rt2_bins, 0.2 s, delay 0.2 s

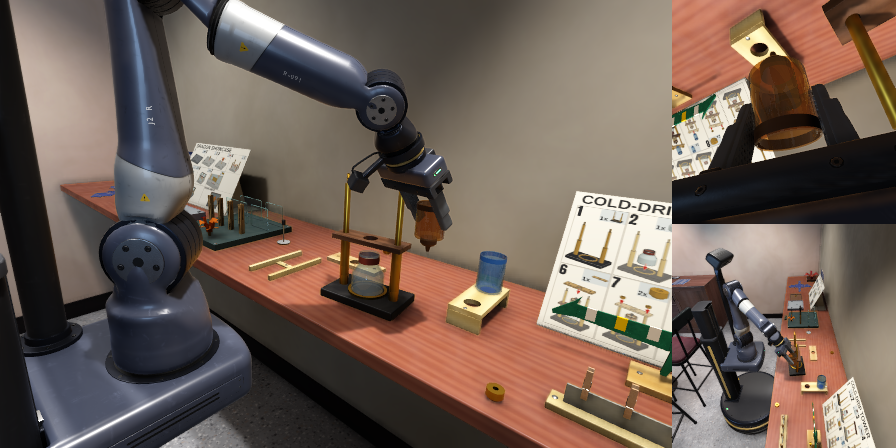R 420 -253 208, 55 -15 -82, 26 97 0, 50. Base. Camera -145 -534 360, 72 64 -27, 67 -74 4

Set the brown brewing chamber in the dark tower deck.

0 126 163 132 127 129 146 151 128 128 128
